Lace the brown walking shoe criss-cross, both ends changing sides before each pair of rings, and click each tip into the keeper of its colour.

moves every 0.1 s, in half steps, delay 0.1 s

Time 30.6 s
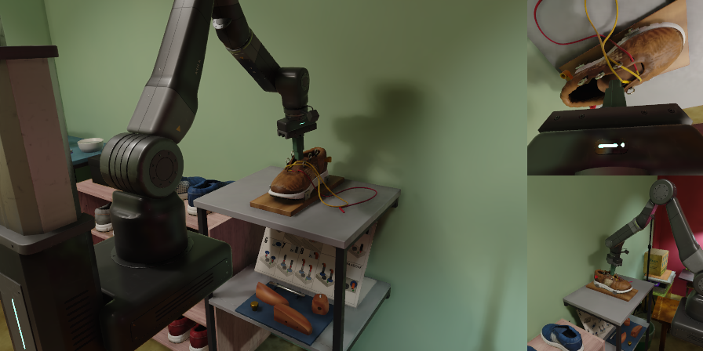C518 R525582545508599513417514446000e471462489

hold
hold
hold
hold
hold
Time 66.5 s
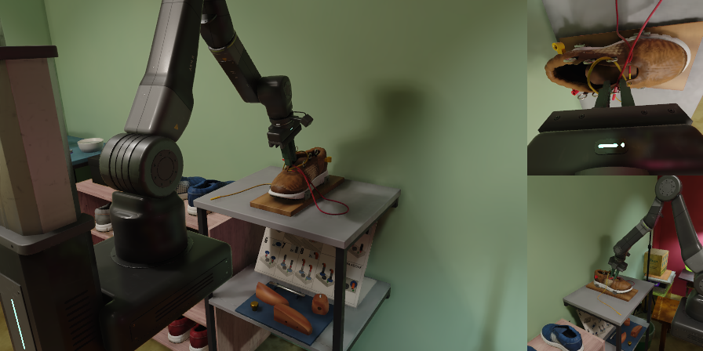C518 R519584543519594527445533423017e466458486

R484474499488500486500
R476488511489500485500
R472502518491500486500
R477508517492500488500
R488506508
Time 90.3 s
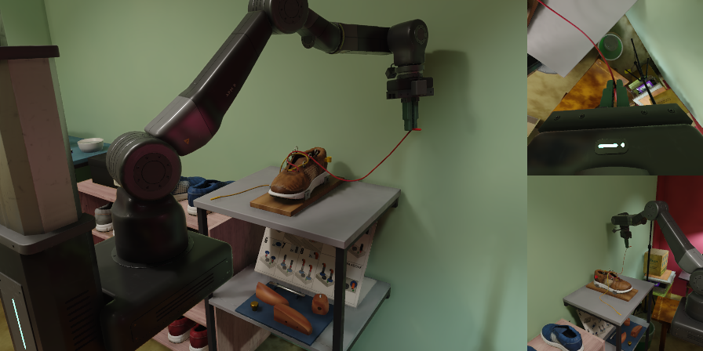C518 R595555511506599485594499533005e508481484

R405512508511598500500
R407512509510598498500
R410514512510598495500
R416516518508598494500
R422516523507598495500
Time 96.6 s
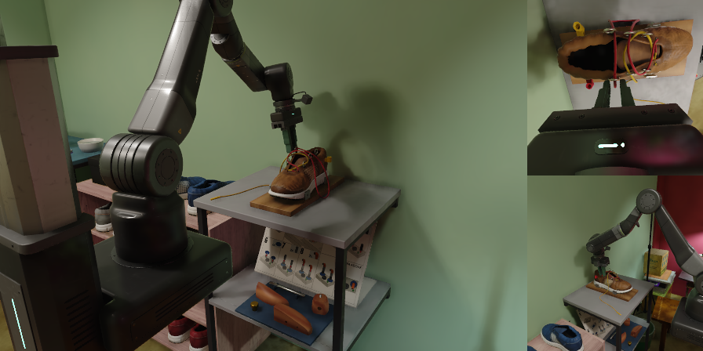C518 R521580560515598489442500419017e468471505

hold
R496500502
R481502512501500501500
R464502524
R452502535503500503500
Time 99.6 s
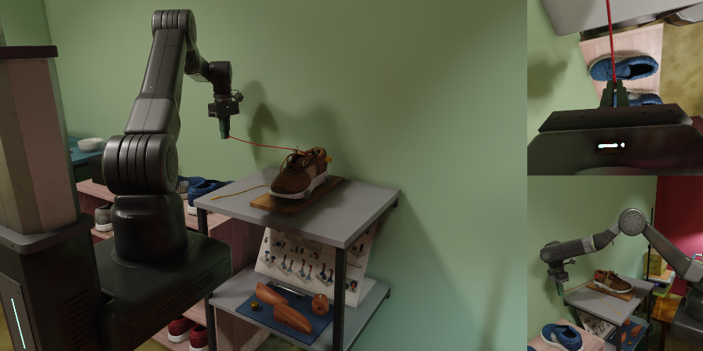C518 R464580612500600499434500425005e444489527

hold
R517510491503504500500
R538522486503510500500
R559532481500514500500
R573542477500518500500
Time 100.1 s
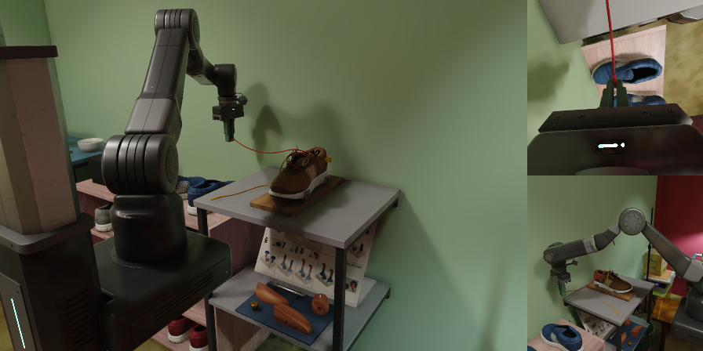C518 R468583610500600501431500427005e446489527

R578548474500520500500
R580548473500520500500
R581550474500520500500
R578550474500520500500
R563550479501516499500
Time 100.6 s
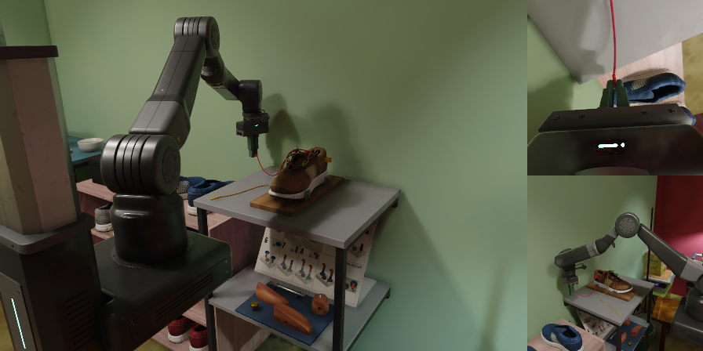C518 R491598603500600500418500443005e457493529

R542550484501512499500
R521542492
R510532495500502500510
R501516499
hold
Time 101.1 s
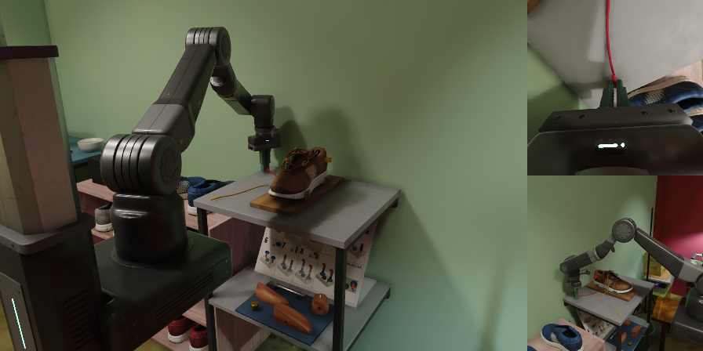C518 R499609601500600500414500449005e464500531

hold
R500498497
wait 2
R494478489500486500507
R488458478500470500500
R479450461500454500500
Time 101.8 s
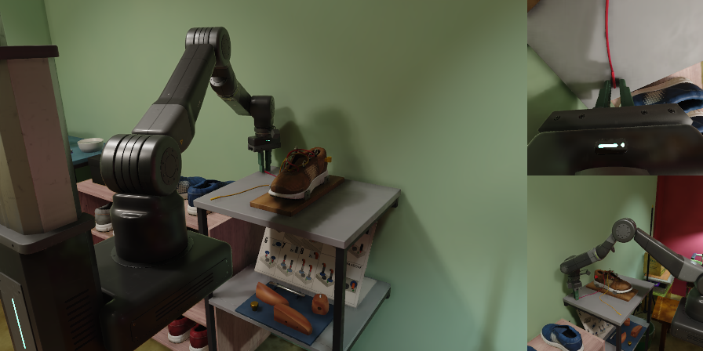C518 R499608600500600500416500446015e464499530

R472456445500444500500
R463474428500438500500
R454494414500434500500
R448504409500432500500
R448506409500434500500
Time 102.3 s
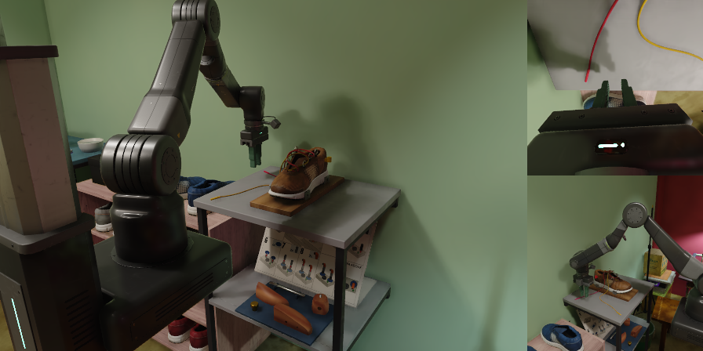C518 R490600584500600500456501410022e458482520

R450506410499434501500
R451504409499434501500
R450504407500434500500
R450506410500434500500
R454506417499438501500
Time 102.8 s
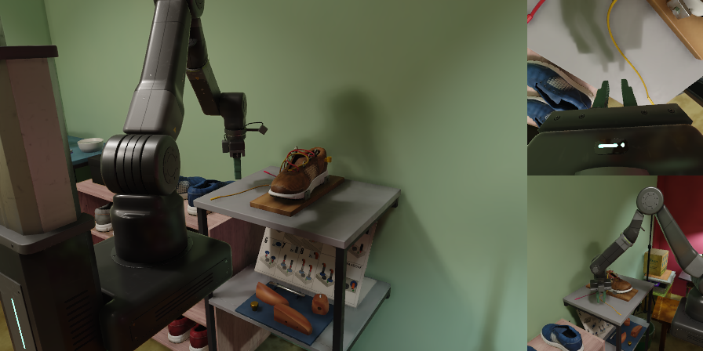C518 R475602559500600501518501402022e451469508

R460504428497448500500
R469502445499460499500
R480500463500474500500
R491500481500488500500
hold
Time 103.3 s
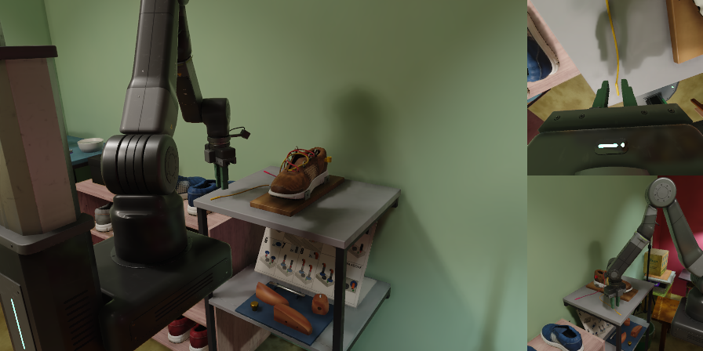C518 R466603542501600500558500419022e445464501

hold
hold
hold
R500514497500498503500
R500530497500494503500
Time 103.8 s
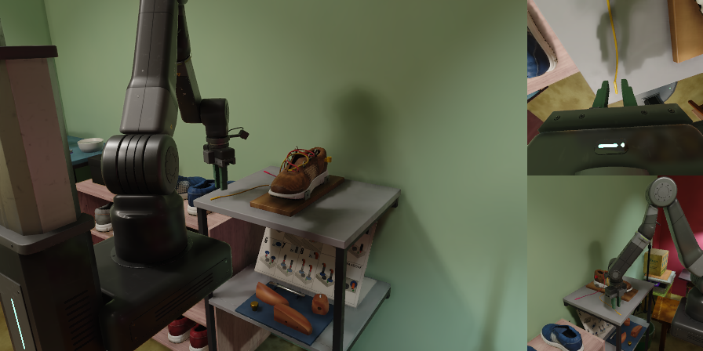C518 R465603542501600500559500420022e445464501

R500534497500494500500
R498530496500496500478
R499516499
hold
hold
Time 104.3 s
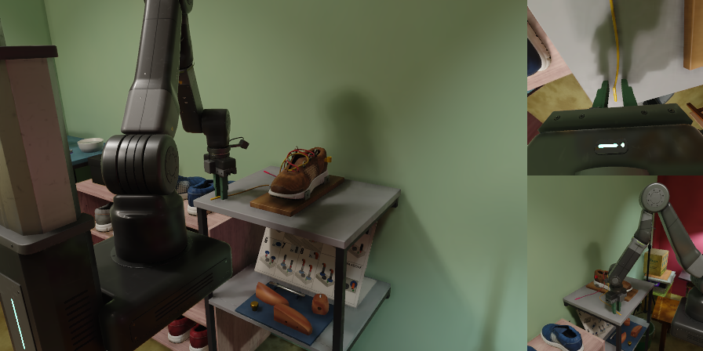C518 R465610541499600500562500422017e446468507

hold
hold
R500496497
R500476497
R503454500501496499500
R516434509500482500500
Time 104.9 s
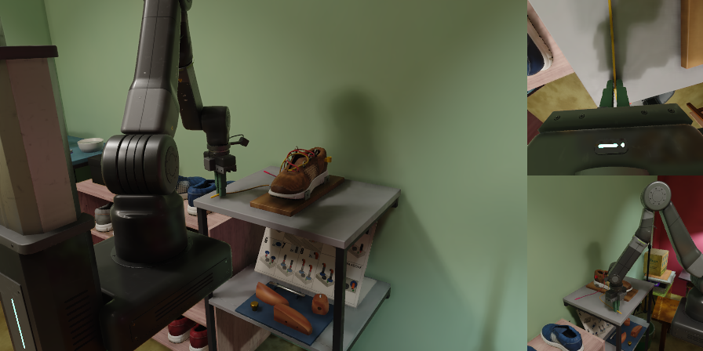C518 R465607542500600500563500422005e446467505

R531424523500466500500
R548426536500446500500
R561432546500430500500
R567436551500424500500
R569436552500424500500
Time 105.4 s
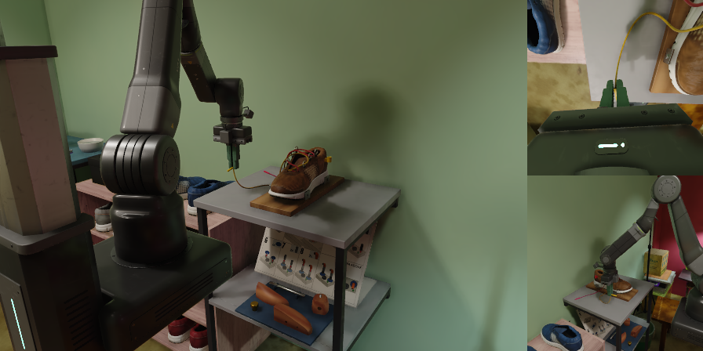C518 R477588551499600500591501459005e450460495

R570436551500422500500
R570436548501420499500
R571436538501420499500
R576434527501418499500
R580432508500416500500
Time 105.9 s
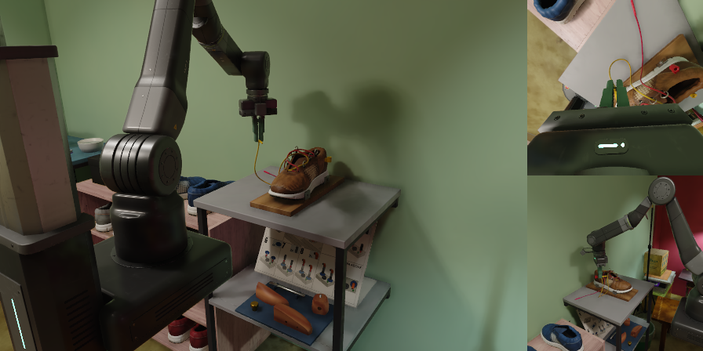C518 R497570564500600500595500532005e457462496

R580434492500418500500
R581448474503422503500
R578470460504430504500
R569508455507448510500
R555542458509468514500
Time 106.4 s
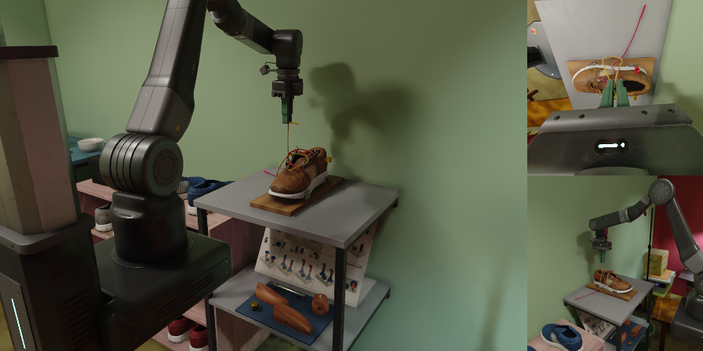C518 R519558559497600502550500586005e466462492

R542560466508482515500
R529562475506488514500
R515552487506492511500
R507538495505496507500
R501518499502498504500
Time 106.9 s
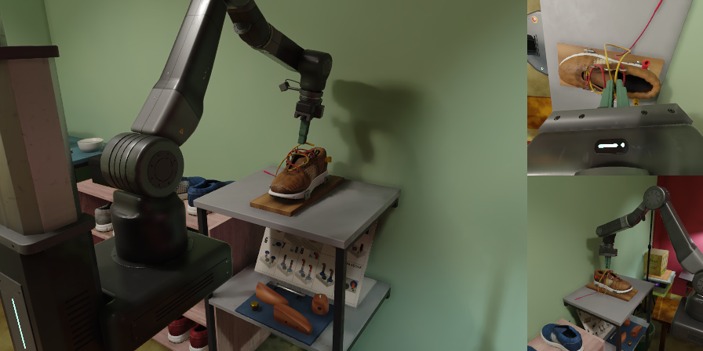C518 R528573552483598507537500593005e478467493

R499504499
hold
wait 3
R497498500
R496498502
hold
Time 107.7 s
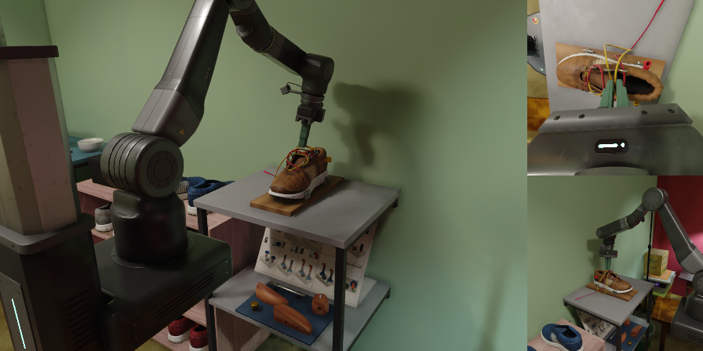C518 R528574552482598507537500593005e480468494

R499500499
hold
hold
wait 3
R500506497500506500500
R504512496500512497500
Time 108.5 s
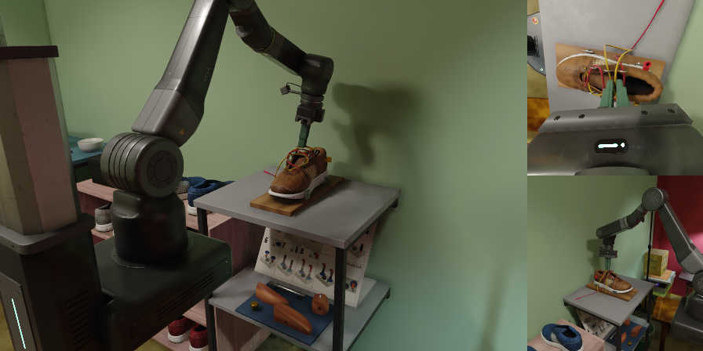C518 R528574552482598507537500593005e480468495

R518514492495518487500
R531512487491524481500
R533512487488526478500
R529510489488522481500
R517504494492512488500
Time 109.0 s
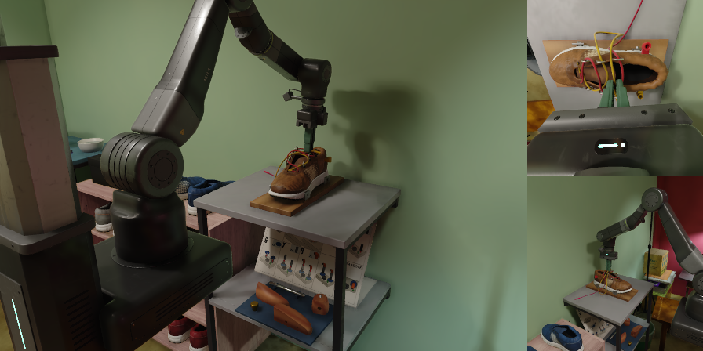C518 R533578550495600503553500585005e479469496

R504500498498504496512
hold
hold
hold
hold
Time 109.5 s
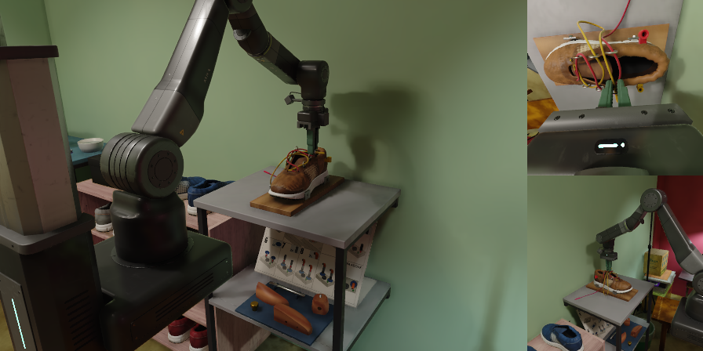C518 R536579550500600500558500582017e479469496

hold
R499496499
R497482500503500506500
R499468499509500511500
R509474490511500515500
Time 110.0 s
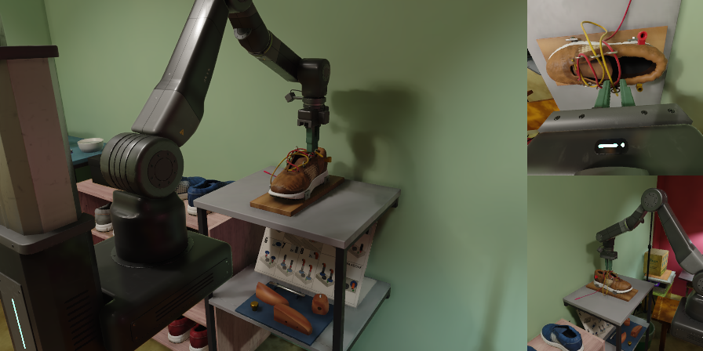C518 R536576550497600502558500582017e479469496

R520490481511500515500
R526502481509500514500
R521508484508500512500
R511506491
hold
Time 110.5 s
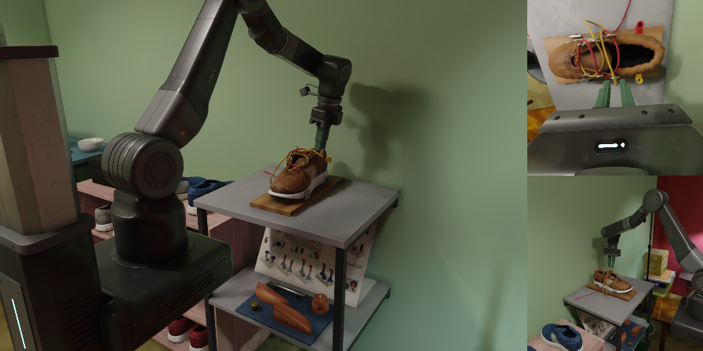C518 R541576546485598511558500582017e486470492

hold
hold
hold
R499510499501500501500
R499520499
R499522499
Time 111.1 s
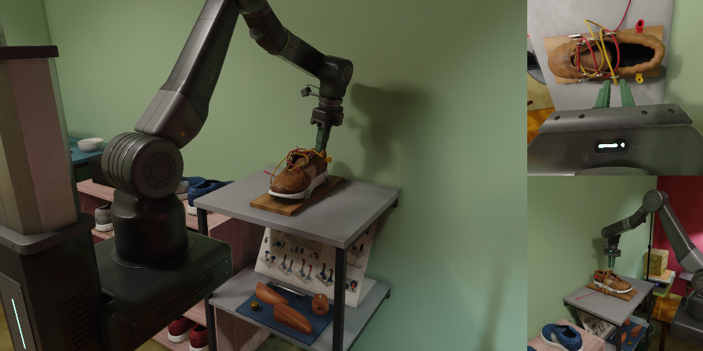C518 R541576546484598511558500582017e487470492

R499516499
R499508499
R499502499
hold
R497498500501500499483
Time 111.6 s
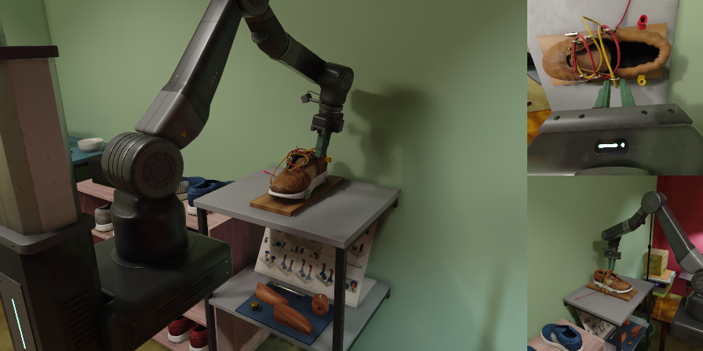C518 R541580546484598511558500582017e488472493

hold
R499498499
hold
hold
hold
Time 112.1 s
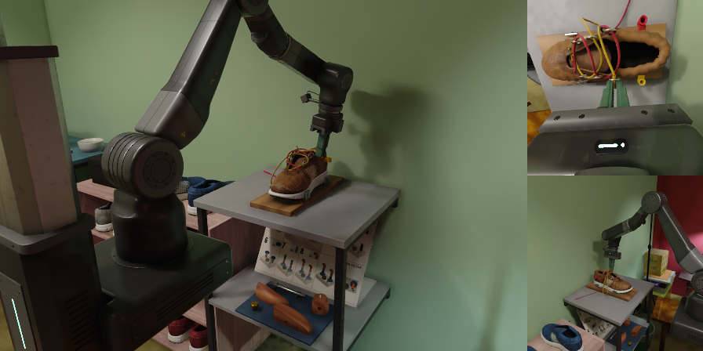C518 R541580546484598512558499582005e487471493

R508500491499500499500
R526502481
R544502470497500497500
R555502461496500496500
R566502458497498494500
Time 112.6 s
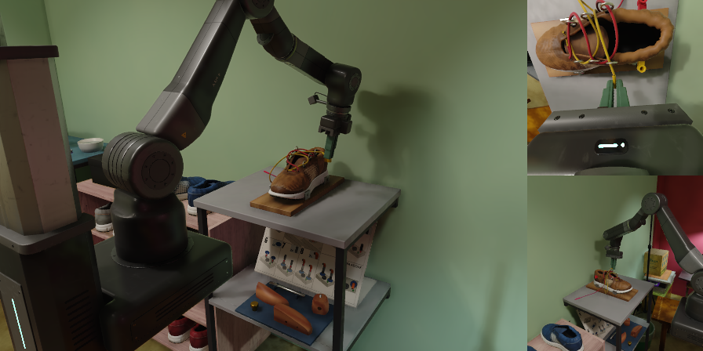C518 R548581541486599510558500582005e490473492

R583500451497496494500
R593498447495496493500
R595496447495496493500
R595496447497496492500
R595496447497494492500
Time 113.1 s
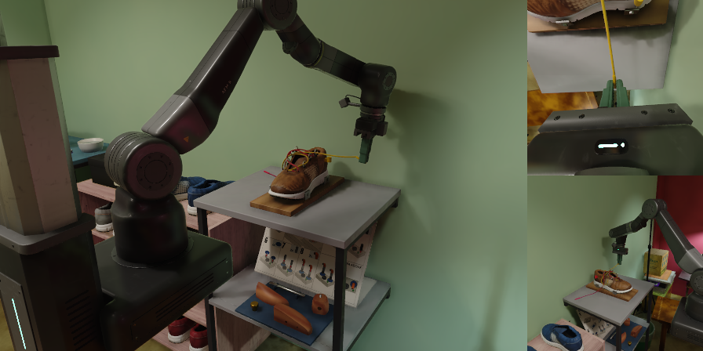C518 R572581528491599506555500584005e502479489

R595496447495494493500
R597496448494496492500
R593498450497496492500
R584496453497496492500
R568496462497496494500
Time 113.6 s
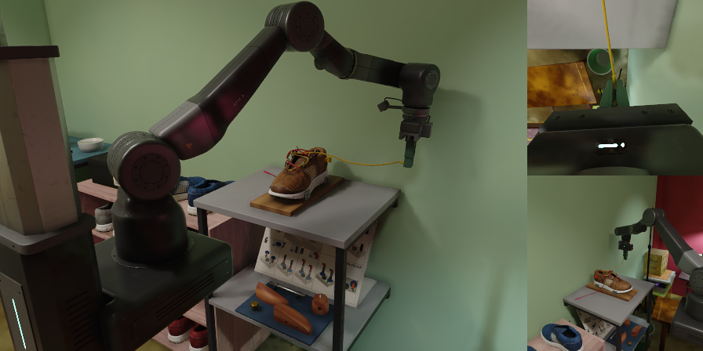C518 R597581515496600502551500586005e516490484

R546496474498498496500
R526498483498498496500
hold
hold
R497498500
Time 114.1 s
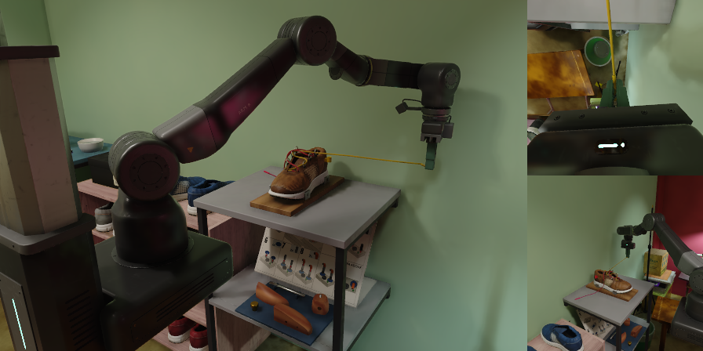C518 R609580508500600500549500587005e523498482

hold
hold
R483508509
R467520521500498500500
R450532533500496500500
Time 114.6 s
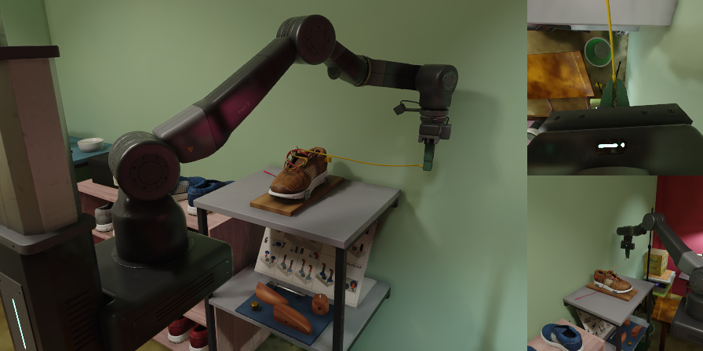C518 R607582510500600500549500587005e522497483

R438542541500496500500
R431548545500496500500
R430550547500496500500
R431548545500496500500
R434548542500496500500
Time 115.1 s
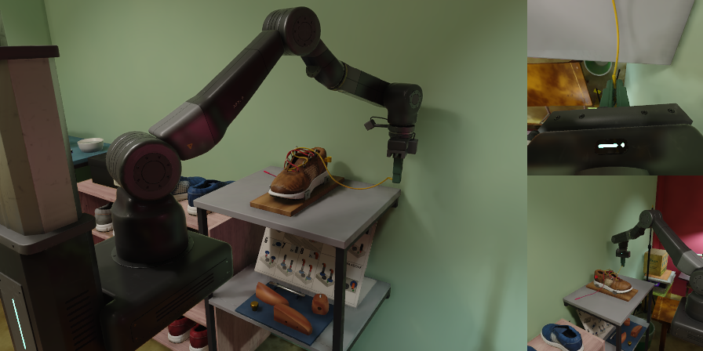C518 R590595521500600500545500589005e515493489

R448550533500496500500
R464550524
R481542512
R492530503501498499510
R496516499
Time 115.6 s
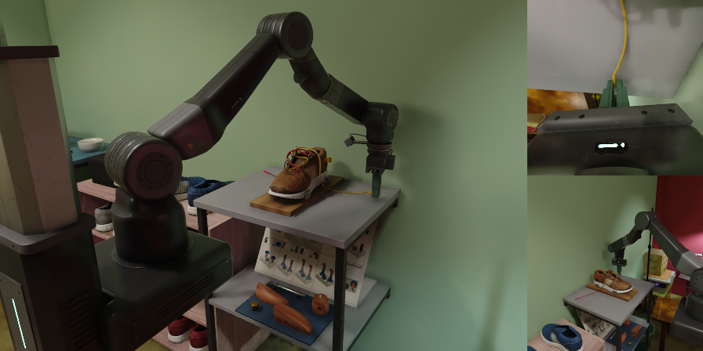C518 R580608528500600500543500590005e512495496

R499504499500500500500
hold
R497496500500500500504
R483492506
R471486511
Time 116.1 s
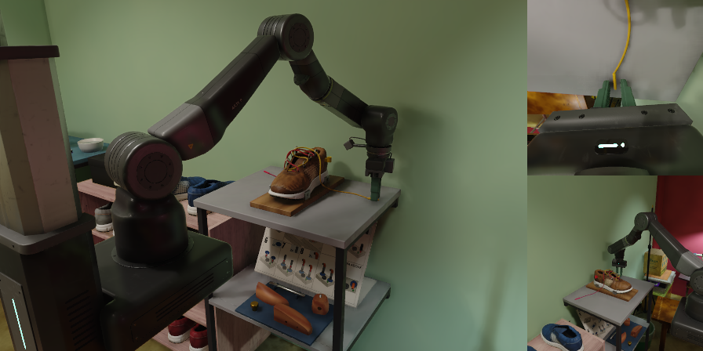C518 R579609529500600500543500590019e512496496

R469484513
R475488510
R486492506
hold
hold
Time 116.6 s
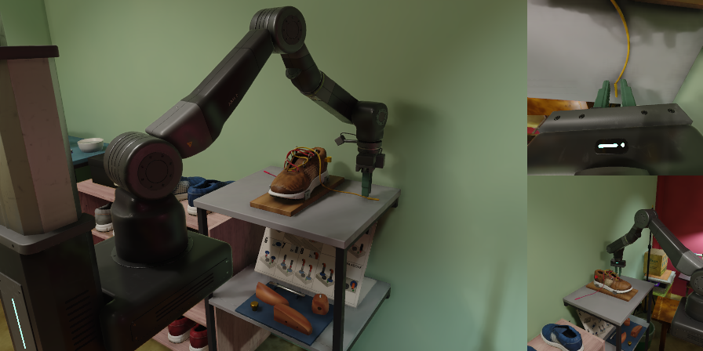C518 R574607531500600500543500590019e508492497

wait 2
R504504498500514500500
R508512497500528500500
R507516498500522500500
R503514500500512500481
R500510500
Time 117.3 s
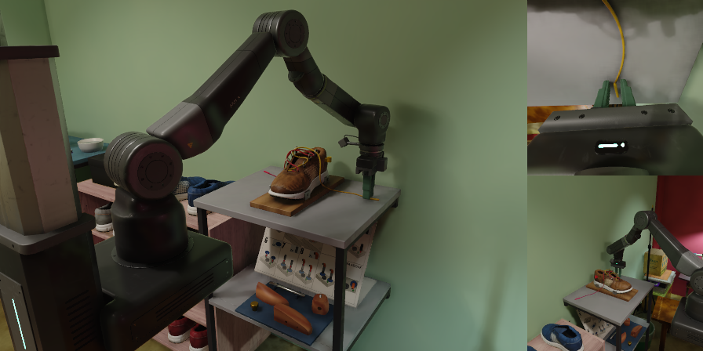C518 R575609531500600500554500584019e510494498

hold
hold
R497500497
hold
R497496497
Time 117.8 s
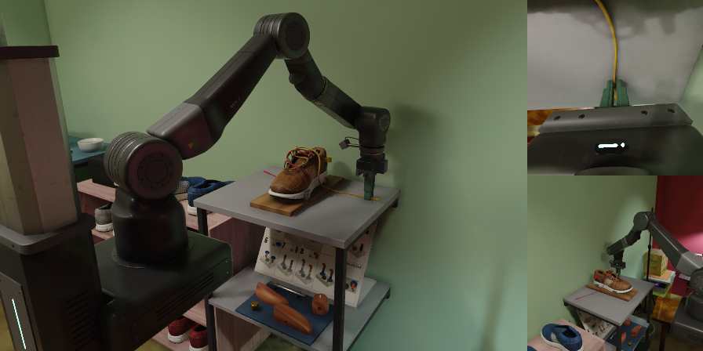C518 R576610531500600500556500583005e510495498

R496474499504506504500
R493448505509514511500
R479424516522520529500
R464414530540522548500
R453412539558522561500
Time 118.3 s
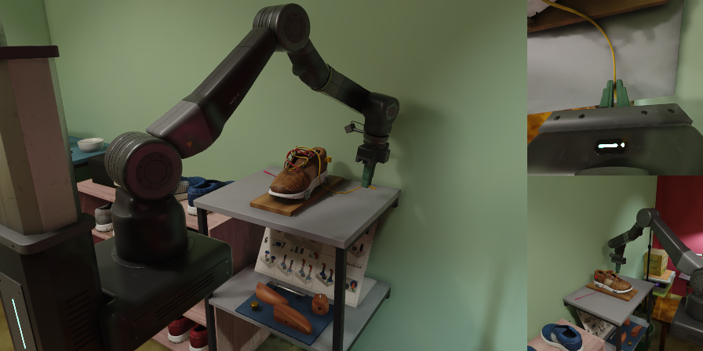C518 R572598533485598513566500575005e510491494

R448416547568522568500
R444422555574522568500
R443428559578522566500
R442440560579522559500
R443458559577522552500
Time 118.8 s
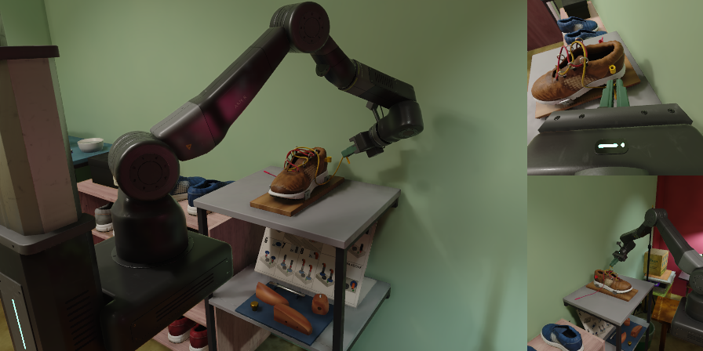C518 R558578548447547571580500560005e519491481

R455476549561520540500
R470488532541514527500
R481494515523506513500
hold
hold
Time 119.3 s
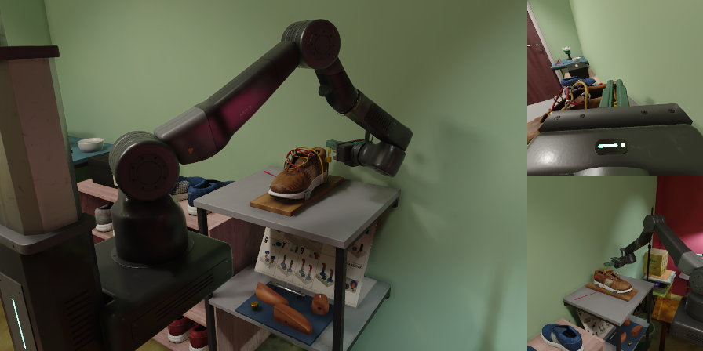C518 R550573557451500587587500549005e525499481

hold
hold
hold
R496500502
hold
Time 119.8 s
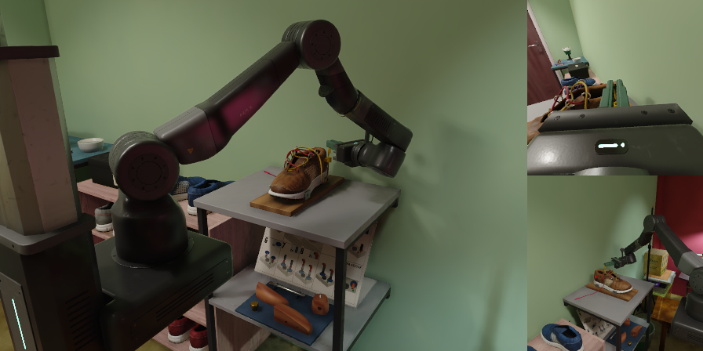C518 R550574557451500587587500549005e525500481

hold
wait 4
R497506500
R497512500
R497518500
R496520499
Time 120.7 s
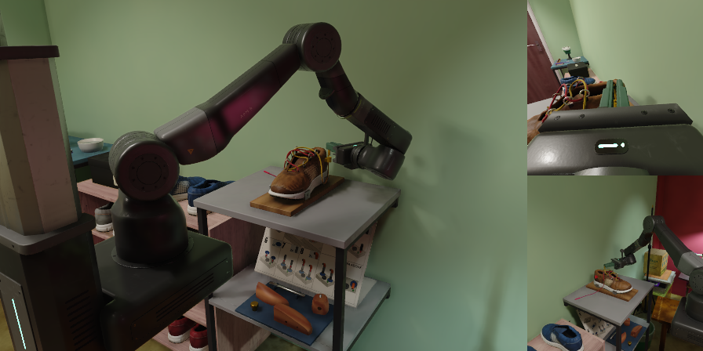C518 R549576557451500587587500549005e525501481

R496512499
hold
hold
R497504500
R497510500
R497514500
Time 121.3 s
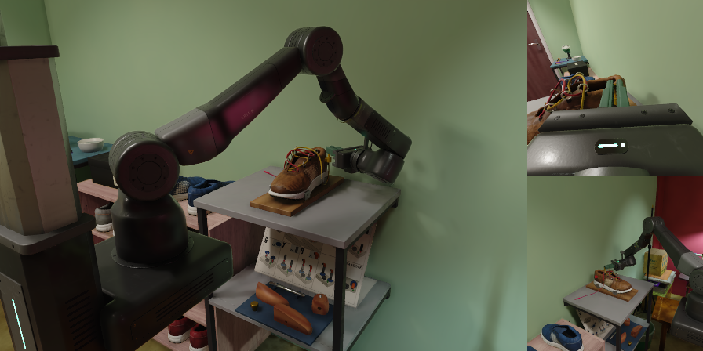C518 R549579557451500587587500549005e526503482

R497514500
hold
hold
hold
hold
hold
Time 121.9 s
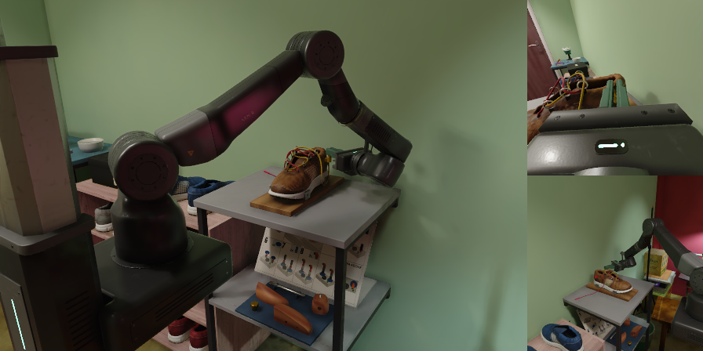C518 R549579557451498587587499549005e527505482

R496504502
R496498502
hold
R497496500
hold
hold
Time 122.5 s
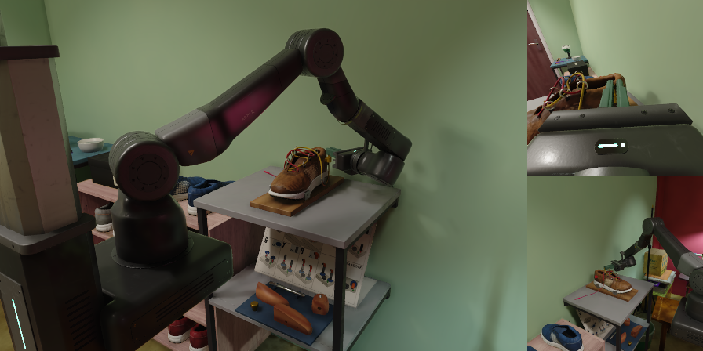C518 R549579557451500587587500549005e527504482

hold
R497498500
R497500500500500500511
hold
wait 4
R498498496
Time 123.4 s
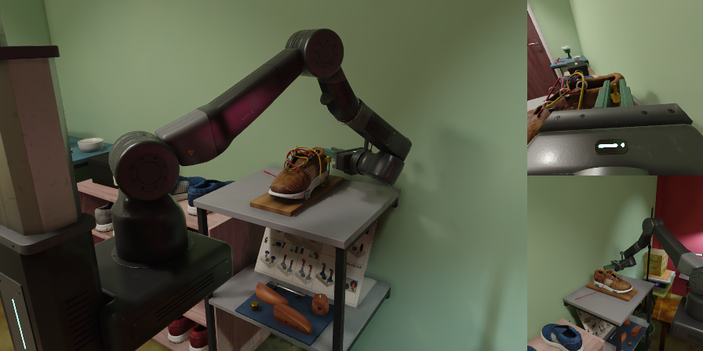C518 R549580557451500587587500549016e527504482

R508496480
R517494464
R520494461
R514496470
R508498483
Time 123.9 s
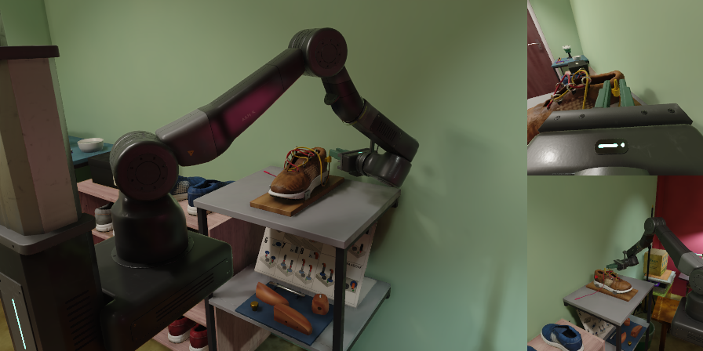C518 R553579551451500587587500549016e528504478

hold
R497498500
hold
hold
hold
R497482497480508489506
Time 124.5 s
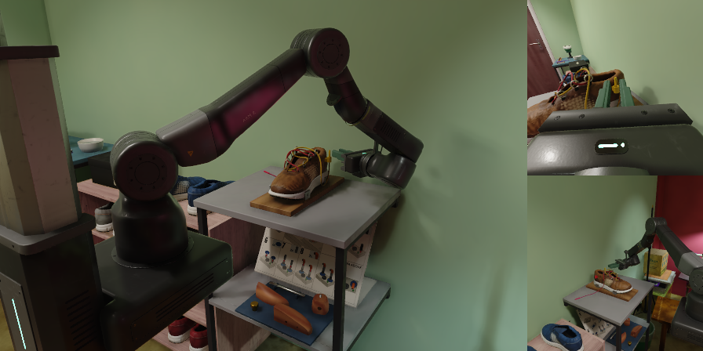C518 R554579549451500587587500549016e529504477

R497464494457518479500
R488448492439526471500
R486450495428534472500
R476456505424546479500
R467468513429554486500
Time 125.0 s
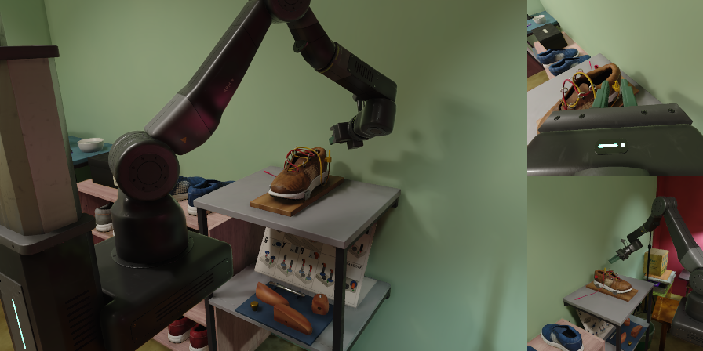C518 R552569548476551583596501527022e508476474

R461478519446554494500
R461488524462550497500
R460496526467548500500
R457498526470548505500
R454498526473548508500
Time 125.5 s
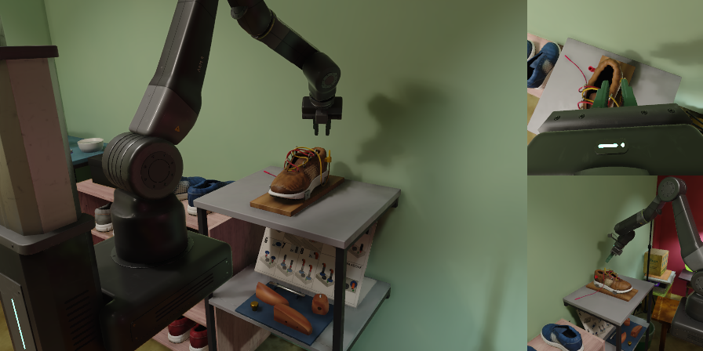C518 R542564554512582556598501479022e477458477

R454496526472548510500
R452496526472552512500
R442498531472562518500
R431500537470572524500
R428506543473580529500
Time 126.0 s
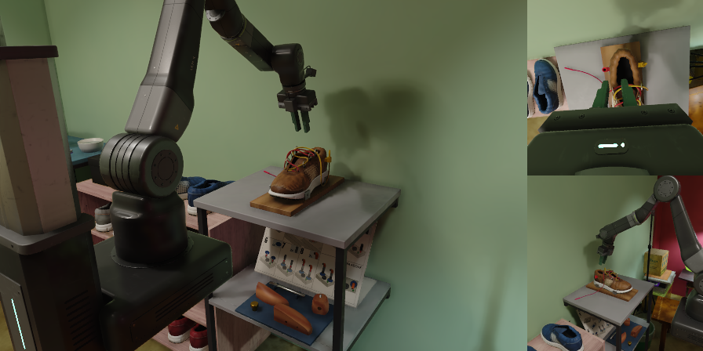C518 R527564562520595523574501433022e466459487

R428518548480586531500
R436534552488588527500
R443548553495590523500
R455564554499592516500
R467578554500590508500
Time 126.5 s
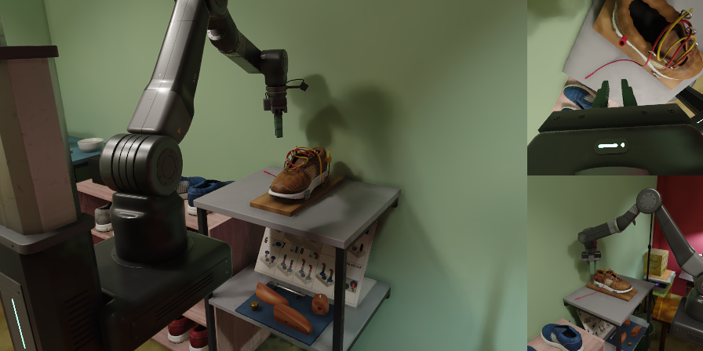C518 R510573577503600500500500400022e465470505

R474586552502588504500
R479586552503586500500
R481580547501580499500
R483572542501572499500
R488554530500556500500
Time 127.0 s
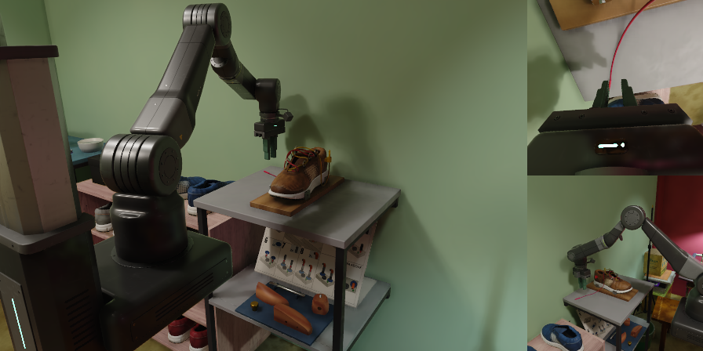C518 R503596591500600499429500430022e465487522

R492534520501538501500
R495516509503518500500
hold
R500498497500500500500
hold
